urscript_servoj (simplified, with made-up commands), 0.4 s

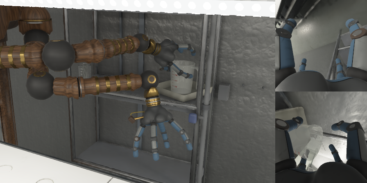R joints -12 95 -93 69 53 -29 91, 761 516 1603, 47 80 -37, 74 -12 66, 128, tips 0 -88 178, 60 0 177, 0 59 178, -97 8 179. L joints -51 77 88 93 -55 -86 -31, 818 112 1322, 32 -21 -92, -94 -22 -27, 195, tips 0 110 179, 110 0 179, 0 -110 179, -110 0 179. Torso joints 701. Camera 1193 -909 1916, -41 86 -31, 90 43 2
right: servoj([-0.2029, 1.6532, -1.6172, 1.1980, 0.9283, -0.5053, 1.5818])
right: rq_move(88)
right: set_thumb([0.000, -0.088, 0.178])
right: set_index([0.060, 0.000, 0.177])
right: set_middle([0.000, 0.059, 0.178])
right: set_ring([-0.097, 0.008, 0.179])
left: servoj([-0.8961, 1.3446, 1.5441, 1.6316, -0.9645, -1.5066, -0.5369])
left: rq_move(0)
left: set_thumb([0.000, 0.110, 0.179])
left: set_index([0.110, 0.000, 0.179])
left: set_middle([0.000, -0.110, 0.179])
left: set_ring([-0.110, 0.000, 0.179])
set_torso([0.701])

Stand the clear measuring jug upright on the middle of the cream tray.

right: rq_move(37)
right: set_thumb([0.000, -0.102, 0.178])
right: set_index([0.091, 0.000, 0.178])
right: set_middle([0.000, 0.091, 0.179])
right: set_ring([-0.111, 0.001, 0.179])
